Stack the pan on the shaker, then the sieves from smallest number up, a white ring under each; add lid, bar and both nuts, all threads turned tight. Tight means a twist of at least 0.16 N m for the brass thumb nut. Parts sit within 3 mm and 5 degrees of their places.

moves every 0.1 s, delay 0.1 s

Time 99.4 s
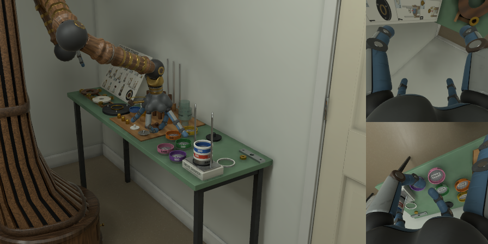C522 R475702739503600505554494584015t500483663i644500659m500517663r357500660e406584670 L349673980519582554510553416195t500610679i610500679m500390679r390500679e354639843

R516506551498487501500
R521506549499486501500
R525507546499486501500e543505540
R529507543499487500500e542503542
R532507542499487499500
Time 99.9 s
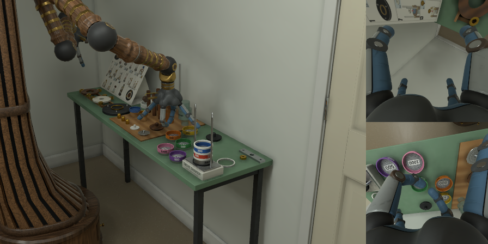C522 R488706765500600502530498595015t500483663i644500660m500517663r357500660e430588691 L349673980519582554510553416195t500610679i610500679m500390679r390500679e354639843

R532508540499487499500
R533509539499487499500
R532512536499488499500
R528516530499490499500e521507548
R522519523499493499500e515509543
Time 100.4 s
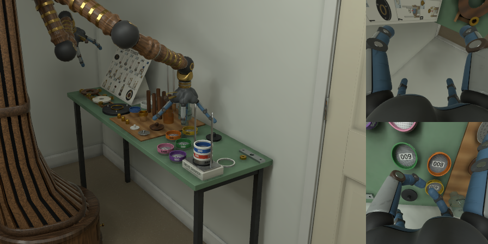C522 R506713785499600500507500600015t500483663i644500660m500517663r357500660e445592717 L349673980519582554510553416195t500610679i610500679m500390679r390500679e354639843

R514520514500496499500e506512532
R506519506500498498500e501512521
R501511501500499498500
R499503500 L498500500
hold
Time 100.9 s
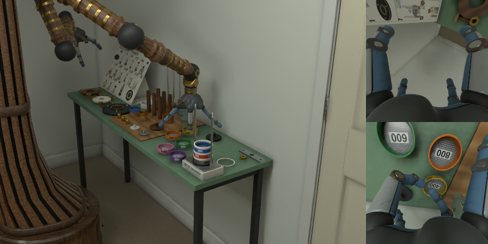C522 R510721789500600500502500600015t500483663i644500660m500517663r357500660e447596727 L349673980520582554510553416195t500610679i610500679m500390679r390500679e354639843

R499499500
hold
hold
R499505500
R498511500
R498514500
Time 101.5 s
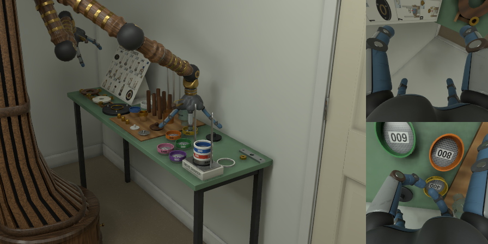C522 R510724789500600500503500600015t500483663i644500660m500517663r357500660e446597728 L349673980519582554510553416195t500610679i610500679m500390679r390500679e354639843

R498513500t500503500i502500498m500497500r497500497
R498509500t500505500m500495500
R499506500t500505500m500495500r497500497
Rt500505500i503500497m500495500
Rt500505500m500495500
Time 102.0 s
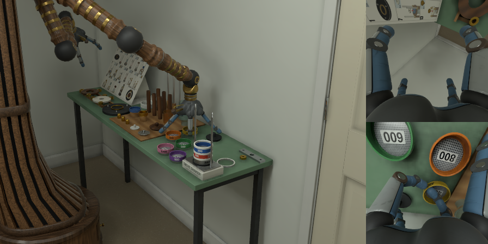C522 R510729788500600500503500600004t500489663i642500661m500512663r358500661e445600731 L349673980519582554510553416195t500610679i610500679m500390679r390500679e354639843

Rt500505500m500494500
Rt500501499m500498498
Rt500503496i501500499m500494494r499500499
Rt500506493i497500502m500490490r503500502
Rt500507494i494500505m500489491r507500505
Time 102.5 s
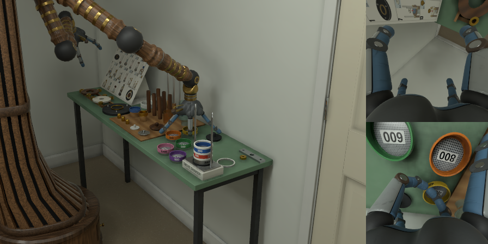C522 R510729788500600500503500600000t500492662i639500664m500509662r361500663e445600731 L349673980519582554510553416195t500610679i610500679m500390679r390500679e354639843

Ri494500505r507500505
Rt500506496i496500503m500490493r504500503
Ri496500503r501500500
hold
hold
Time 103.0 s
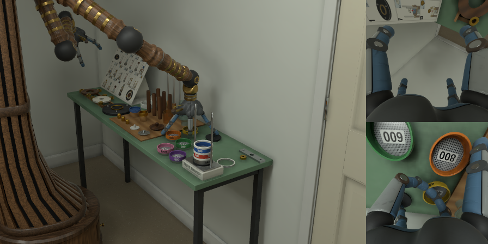C522 R510729788500600500503500600000t500492662i631500670m500509662r372500672e445600731 L349673980519582554510553416195t500610679i610500679m500390679r390500679e354639843

hold
R498500501i498500501r498500499
hold
hold
Ri497500502
Ri496500503
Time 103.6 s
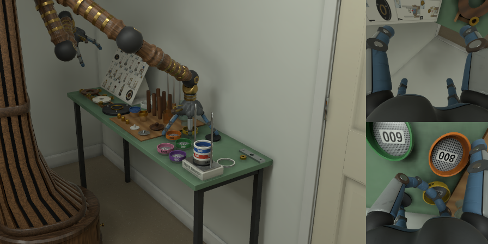C522 R510729789501600500503500600000t500492662i629500671m500509662r371500671e445600731 L349673980519582554510553416195t500610679i610500679m500390679r390500679e354639843

hold
Ri499500500
R499497500i502500498
R499494500
R499490500
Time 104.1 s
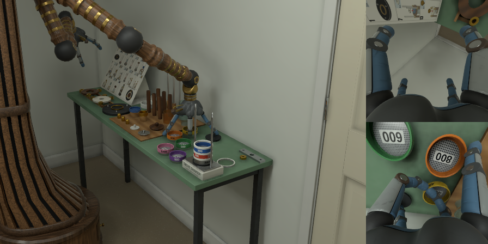C522 R510729788500600500503500600000t500492662i623500675m500509662r371500671e445600730 L349673980519582554510553416195t500610679i610500679m500390679r390500679e354639843

R499487500
R499484500e504491495
R498483500e505490495
R499484500
R499487501
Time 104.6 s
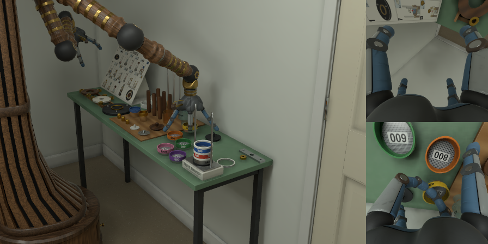C522 R510722788500600499503501600000t500492662i623500675m500509662r371500671e447595726 L349673980519582554510553416195t500610679i610500679m500390679r390500679e354639843

hold
R499497500
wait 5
R498498500
hold
hold
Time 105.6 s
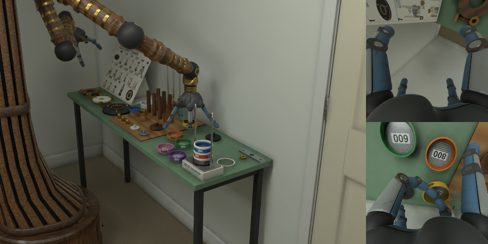C522 R510719788500600500503500600000t500492662i623500675m500509662r371500671e447595725 L349673980519582554510553416195t500610679i610500679m500390679r390500679e354639843

hold
R496487497501501500500
R492476493501503500500
R484474485500505500500e495486472
R475477478500507500500e490488465
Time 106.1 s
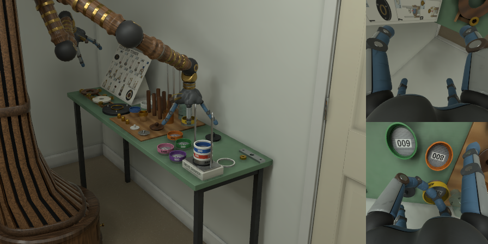C522 R507712785500600500507500600000t500492662i622500675m500509662r371500671e445591716 L349673980519582554510553416195t500610679i610500679m500390679r390500679e354638843

R469481470501510500500e482491457
R465485464502512501500e475494454
R464487461502513501500e470495454
R464488460501513501500
R466490458501513500500
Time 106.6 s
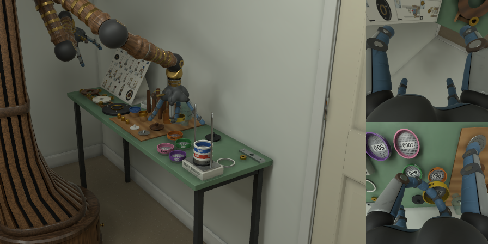C522 R488704766501600502529497596000t500492662i622500675m500509662r371500671e430587690 L349673980520582554510553416195t500610679i610500679m500390679r390500679e354639843

R468490456502514500500
R472491454502514500500
R477491452502514500500e461491467
R483491450502514500500
R491491448502514500500
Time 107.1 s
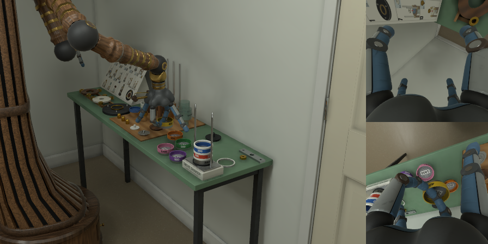C522 R475699740504600505553493584000t500492662i622500675m500509662r371500671e406583669 L349673980520582554510553416195t500610679i610500679m500390679r390500679e354639843

R499492448501513500500
R507492448501512499500
R516492450501511499500e484491489
R522492452501511499500e494491494
R529493457501510499500e502495499
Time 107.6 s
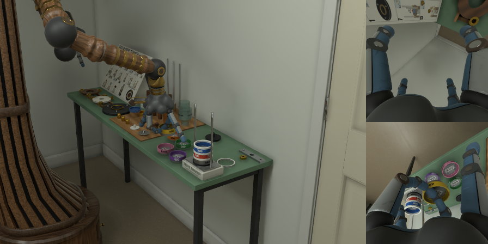C522 R480695711507600507571490569000t500492662i622500675m500509662r371500671e393578662 L349673980519582554510553416195t500610679i610500679m500390679r390500679e354639844

R534494461501509499500e510500504
R540494468500509498500e519501508
R544495475500508498500e526502513
R544498486500506499500e531505518
R540501496499505499500e532506520
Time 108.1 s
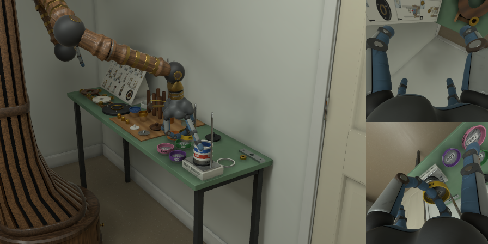C522 R503693695509599508581488557000t500492662i622500675m500509662r371500671e404579667 L349673980519582554510553416195t500610679i610500679m500390679r390500679e354639844

R531503504e528506519
R522503508e521505516
R510502506e512504510
Re503501503
hold
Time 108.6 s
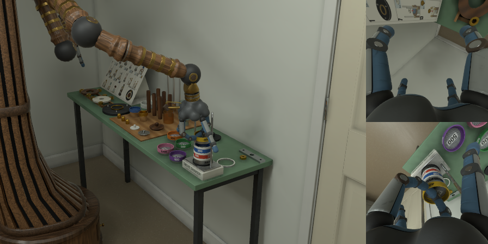C522 R513695696509599507582488556000t500492662i622500675m500509662r371500671e413581673 L349673980519582554510553416195t500610679i610500679m500390679r390500679e354639844

R499498501500501499500
hold
hold
hold
R498499501
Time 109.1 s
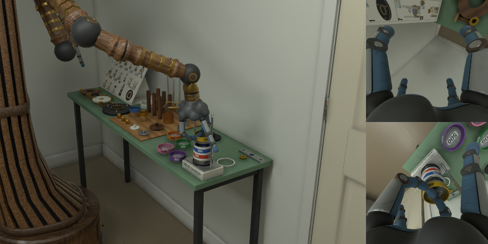C522 R513695696510599507583488555000t500492662i622500675m500509662r371500671e413581673 L349673980519582554510553416195t500610679i610500679m500390679r390500679e354639844

hold
hold
R499503500500499500500
R499509500500498500500
R499511501
R499510501
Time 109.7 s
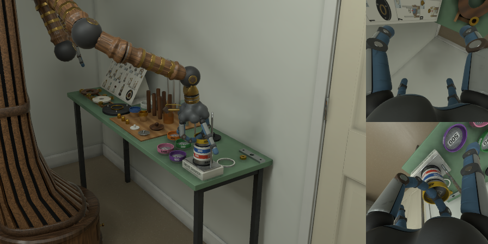C522 R513699697510599507582488556000t500492662i622500675m500509662r371500671e414583675 L349673980519582554510553416195t500610679i610500679m500390679r390500679e354639844

R498507500
R498505501
hold
hold
hold
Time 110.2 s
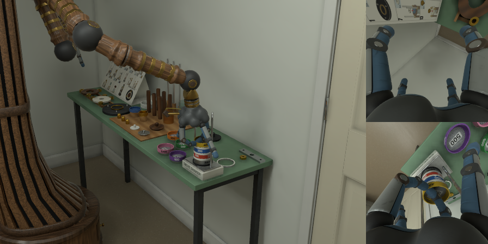C522 R513702696510599507582488556000t500492662i622500675m500509662r371500671e414585676 L349673980519582554510553416195t500610679i610500679m500390679r390500679e354639844

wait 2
R499500500t500503498i503500498m500495496
Rt500501500i501500500m500499500
R499500501t500499500m500501500
Rt500498500m500501500
Rt500497500m500502499
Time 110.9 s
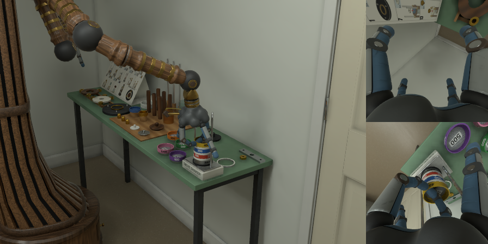C522 R513702697510599507582488556000t500491662i623500675m500511662r371500671e414585676 L349673980519582554510553416195t500610679i610500679m500390679r390500679e354639844

Rt500497500m500503500r499500499
R499496500t500493500i512500492m500507500r492500494
R499491500t500494501m500506501r493500495
R499488500i516500488m500504501r485500489
R496487500i513500490m500501501r489500491
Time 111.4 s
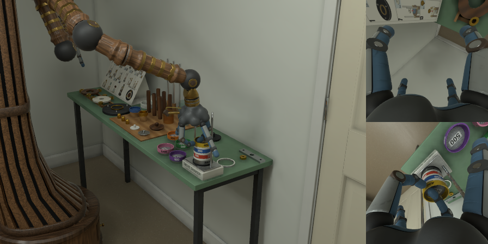C522 R514699696510599507582488556014t500483663i635500667m500517662r365500667e414584675 L349673980519582554510553416195t500610679i610500679m500390679r390500679e354639844

R487486497500499500500i510500492r491500493e491490489
R476486494500498500500i506500495e482489483
R466488498500497500500r495500496e475491481
R459491505500495501500r496500497e472493482
R455494515500493501500e475495485
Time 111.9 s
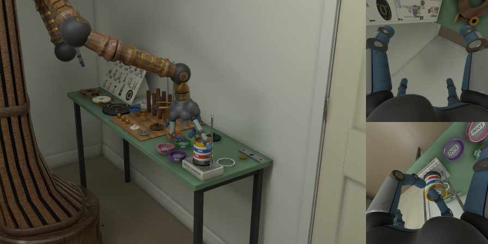C522 R500693696510599507579488560015t500483663i645500658m500517663r355500659e402578665 L349673980520582554510553416195t500610679i610500679m500390679r390500679e354639844

R455497525500492502500e478496488
R459500533499491502500e486498493
R464501537499490502500e494499497
R468502542499490502500e504500502
R472502545498490503500e509503505
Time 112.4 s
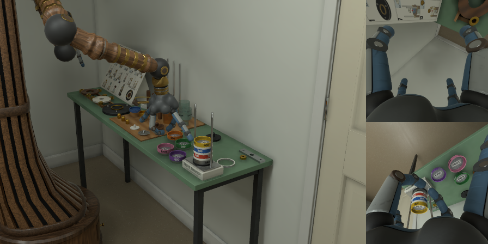C522 R479694714507600506567491573015t500483663i646500658m500517663r354500658e394576662 L349673980519582554510553416195t500610679i610500679m500390679r390500679e354639844

R478502546498489503500e517505509
R485502546498489502500e523506513
R495503541498489502500e528505516
R505503535498489502500
R517503527498490502500
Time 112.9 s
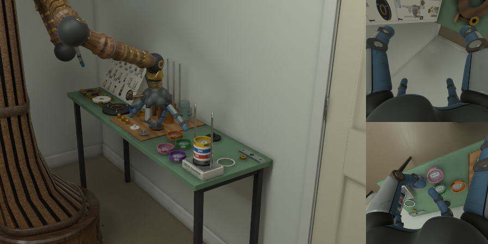C522 R474696737502600502551497586015t500483663i646500658m500517663r354500658e407579669 L349673980519582554510553416195t500610679i610500679m500390679r390500679e354639843

R527502521499491501500
R533502514499491500500
R535502509499492500500
R530501505499494500500
R522500503500496499500e517498514
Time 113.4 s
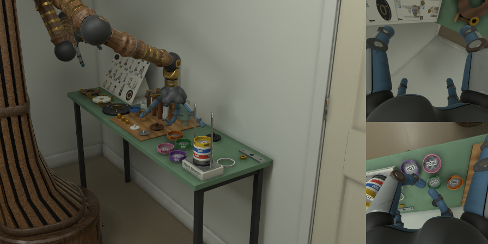C522 R491698744499600500537500593015t500483663i646500658m500517663r354500658e423580680 L349673980519582554510553416195t500610679i610500679m500390679r390500679e354639843

R511499501500498499500
R503498500
hold
hold
Rt500499500
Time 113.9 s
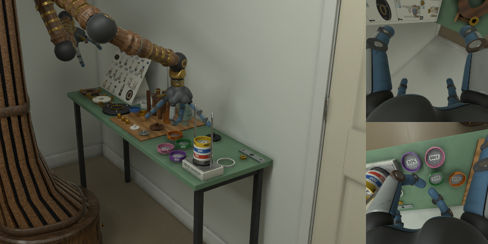C522 R495697744500600500535500594015t500483663i646500658m500517663r354500658e425579682 L349673980520582554510553416195t500610679i610500679m500390679r390500679e354639843

Rt500489508i495500504m500511508r505500504
Rt500464518i484500511m500540519r516500512
Rt500437520i473500517m500567519r527500518
Rt500429507i472500515m500571507r529500516
Rt500449498i480500510m500554497r521500510
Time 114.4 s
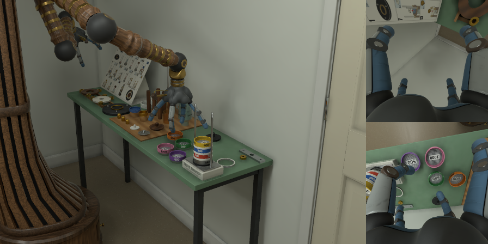C522 R495698744500600500535500594142t500419685i620500675m500580685r380500675e425579682 L349673980519582554510553416195t500610679i610500679m500390679r390500679e354639843

Rt500472494m500529494
hold
hold
R497498503t500506500i497500500m500498500r503500500
R496498507t500514500i491500500m500492500r509500500
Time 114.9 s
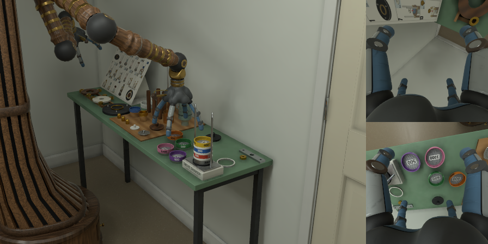C522 R494697744500600500535500594196t500393679i609500679m500608679r391500679e425579682 L349673980519582554510553416195t500610679i610500679m500390679r390500679e354639843

R494497514i489500500m500488500r512500500
R492496521t500507500i489500500m500489500r511500500
R488494532500499500500t500504500i490500500m500489500r511500500
R485492541500498500500t500504500i490500500m500489500r511500500e514502514
R483491547t500505500i490500500m500489500r511500500e517502518
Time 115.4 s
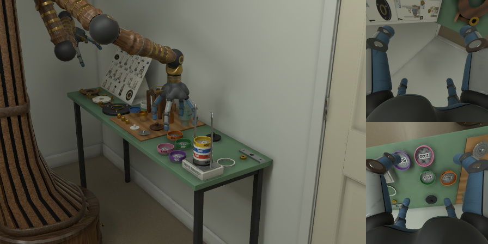C522 R490695758500600500534500594163t500408679i592500679m500590679r409500679e429580686 L349673980519582554510553416195t500610679i610500679m500390679r390500679e354639843

R482491551500499500500t500506500i490500500m500489500r511500500
R481491552500498500500t500507500i490500500m500489500r511500500
R480491552t500508500i490500500m500489500r511500500
R480491551500499500500t500508500i489500500m500489500r512500500e518507529
R481492551500499500500t500508500i489500500m500488500r512500500e519505531
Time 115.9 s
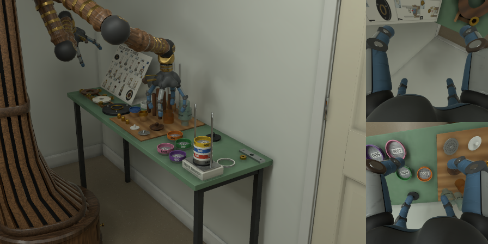C522 R480691787500600500532500595134t500419679i576500679m500573679r427500679e438584698 L349673980519582554510553416195t500610679i610500679m500390679r390500679e354639843

R482492552500498500500t500508500i489500500m500488500r512500500e518507533
R481493552500498500500t500509500i488500500m500488500r512500500e517509536
R480493552t500509500i488500500m500488500r512500500e516508537
R480493551501498500500t500511500i487500500m500487500r512500500e515508539
R481494552t500512500i487500500m500487500r513500500e514508541
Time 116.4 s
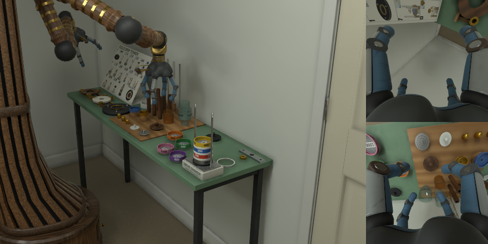C522 R471687815500600500529500596101t500434679i558500679m500554679r445500679e448588718 L349673980519582554510553416195t500610679i610500679m500390679r390500679e354639843

R481495551500498500500t500512500i487500500m500487500r513500500
R481495552t500513500i487500500m500487500r513500500
R481496551500499500500t500513499i486500499m500487499r513500499
R481498552501498500500t500513499i486500499m500487499r513500499e507505548
R481499551t500513500i487500500m500487500r513500500e505503549
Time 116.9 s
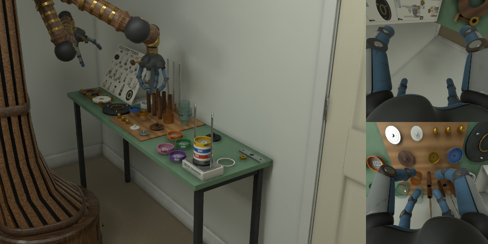C522 R462685844500600500526501597060t500454679i537500679m500534679r465500679e454592743 L349673980519582554510553416195t500610679i610500679m500390679r390500679e354639843

R481501551500498499500t500511500i488500500m500489500r512500500e502505550
R481504551t500512500i494500500m500495500r505500500e499506551
R481509550501499500500t500512500i494500500m500496500r504500500e495507551
R482512549501498500500t500506500i498500499m500498499r502500499e491507550
R483519546t500502498i491500497m500492497r508500497e488509549
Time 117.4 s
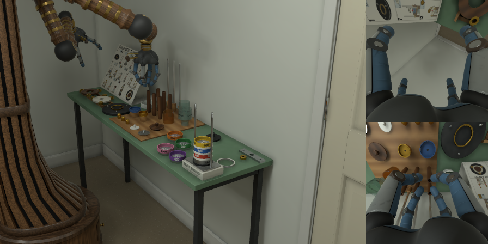C522 R452689873499600499523501597032t500473679i525500679m500524679r475500679e453595772 L349673981519582554510553416195t500610679i610500679m500390679r390500679e354638843

R485527543501499499500t500502500i498500500m500499500r501500500e484511547
R487535538502499499500t500502499i498500499m500499499r501500499e481513543
R489539532502498499500t500506498i494500497m500494497r506500497
R492540523t500510496i486500493m500486493r514500493
R495538515t500510496i486500493m500485493r514500493
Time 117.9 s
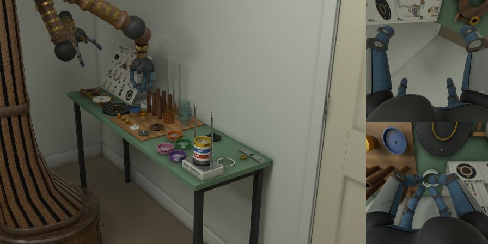C522 R446709893500600499521501598016t500479676i516500675m500515675r485500675e442602796 L349673981519582554510553416195t500610679i610500679m500390679r390500679e354639843

R497532507t500496503i508500504m500508504r492500504
R499525502t500494504
R501513499
R501503498t500499501
hold
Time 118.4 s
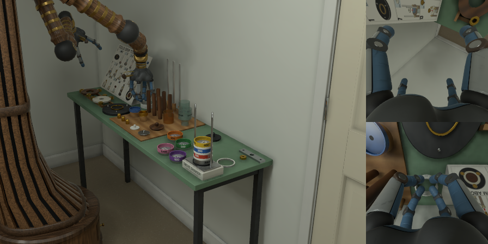C522 R445720895500600500521500598026t500477679i523500679m500522679r477500678e437606801 L349673981520582554510553416195t500610679i610500679m500390679r390500679e354639843

hold
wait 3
R500499498
Re501497503
hold
hold
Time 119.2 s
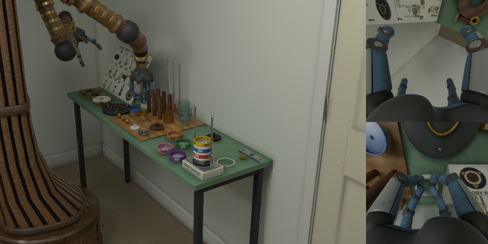C522 R445720895500600500521500598027t500477679i523500679m500523679r477500678e437606800 L349673981520582554510553416195t500610679i610500679m500390679r390500679e354638843

hold
R500506498
R500512498
R499514498
R499512499
